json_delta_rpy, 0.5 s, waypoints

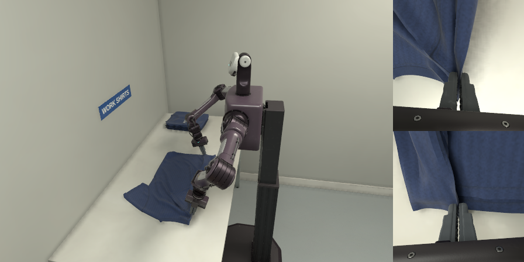R 338 -335 827, -31 0 -95, 95 -1 -31, 2. L 274 290 859, 29 -1 -96, -96 5 -29, 4. Base. Camera -23 1327 1909, 21 -86 -47, -97 -22 -4

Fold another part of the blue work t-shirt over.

{"right": {"position": {"x": 2.8, "y": 0.2, "z": -2.0}, "rotation": {"roll": -0.2, "pitch": -0.7, "yaw": -0.1}, "grip": 0.00}, "left": {"position": {"x": -26.7, "y": 5.7, "z": -27.5}, "rotation": {"roll": -0.3, "pitch": -3.0, "yaw": 2.6}, "grip": 0.00}, "base": {"forward": 0.0, "left": 0.3, "turn_left": 0.0}}
